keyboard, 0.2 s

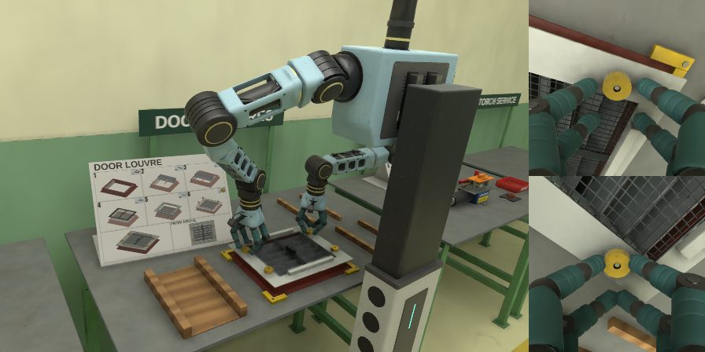R 211 628 1217, 2 100 7, -97 0 25, 17, tips 18 -17 131, 19 17 131, -19 6 127, -19 -6 128. L 8 627 1070, 5 100 6, -80 0 60, 33, tips 19 25 131, 19 -25 131, -19 -24 131, -19 24 131. Base. Camera 685, 3 35 94, 100 -9 0

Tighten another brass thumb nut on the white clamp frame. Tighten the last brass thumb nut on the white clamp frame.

R> d4 s2 e14 x15 middle 0 1 0 ring 0 -1 0
